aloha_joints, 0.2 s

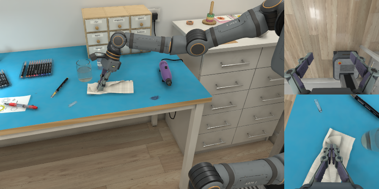R joints 55 21 40 26 -73 -32, 723 -399 772, 43 11 -90, 25 -97 1, 2. L joints 21 0 78 0 -99 0, 531 217 636, 0 0 -100, 0 -100 0, 106. Torso joints 587. Camera 773 518 1367, -21 -79 -58, -97 25 1
[0.374, 0.000, 1.358, -0.001, -1.732, 0.000, 1.00, 0.955, 0.374, 0.690, 0.449, -1.279, -0.564, 0.01, 0.587]

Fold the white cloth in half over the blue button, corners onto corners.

[0.376, -0.001, 1.355, -0.002, -1.731, 0.000, 1.00, 0.941, 0.369, 0.707, 0.448, -1.281, -0.552, 0.23, 0.587]
